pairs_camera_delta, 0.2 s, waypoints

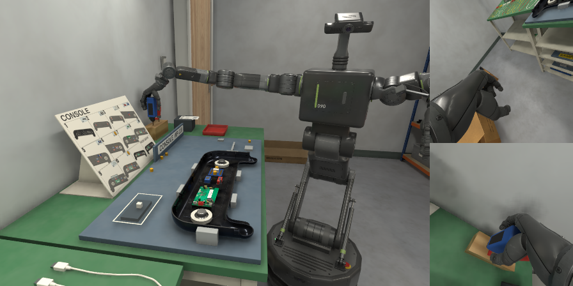R -341 -189 1358, 0 95 32, -98 -7 19, 63, tips 15 8 125, 21 86 126, 4 85 125, -12 87 122, -27 88 109. L 613 29 739, 0 95 32, 53 -27 80, 24, tips 15 -20 125, 15 -74 126, 6 -44 74, -10 -40 66, -21 -39 59. Base. Camera 428, 1 -95 -32

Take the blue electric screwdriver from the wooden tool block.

R: position x=+0 y=+0 z=+0 grip=-8 thumb thumb_x=+0 thumb_y=+4 thumb_z=+0 index index_x=+0 index_y=-4 index_z=+0 middle middle_x=+0 middle_y=-5 middle_z=+0 ring ring_x=+0 ring_y=-5 ring_z=+0 little little_x=+0 little_y=-5 little_z=+0 | L: position x=+0 y=+0 z=+0 grip=+1 thumb thumb_x=+0 thumb_y=+0 thumb_z=+0 index index_x=+0 index_y=+0 index_z=+0 middle middle_x=+0 middle_y=+0 middle_z=+0 ring ring_x=+0 ring_y=+0 ring_z=-1 little little_x=+0 little_y=+0 little_z=-1
